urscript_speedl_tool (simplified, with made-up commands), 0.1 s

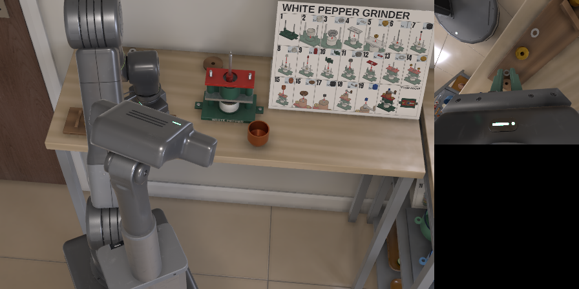R -164 1330 1049, 0 100 0, -64 0 77, 14. Base. Camera 1372, 1 80 59, 100 -1 0

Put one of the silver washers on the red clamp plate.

speedl(in_tool([-0.104, -0.020, -0.156, 0.00, 0.00, 0.00]), a=5)
rq_move(229)
set_base([0.000, 0.000, 0.00])
